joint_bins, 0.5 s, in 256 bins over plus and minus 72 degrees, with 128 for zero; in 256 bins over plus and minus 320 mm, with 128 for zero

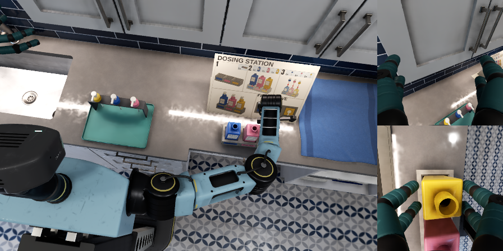R joints 53 71 -72 65 -111 77 -5, 412 -611 111, -16 -28 -95, -98 -2 17, 61, tips 19 -38 131, 19 39 131, -19 38 131, -19 -39 131. L joints 39 56 11 137 -104 76 -68, 453 215 601, 84 -49 -24, -50 -86 0, 112, tips 19 66 131, 19 -66 131, -19 -66 131, -19 66 131. Torso joints 919. Base. Camera 29 -307 1201, 32 4 -95, 13 -99 0

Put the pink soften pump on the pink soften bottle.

133 133 131 137 128 137 130 144 128 128 128 128 127 128 128 128 128 128 128 128 128 128 128 128 128 128 128 255 128 128 128 128 128 128 128 128 128 128 128 128 128 128 128 128
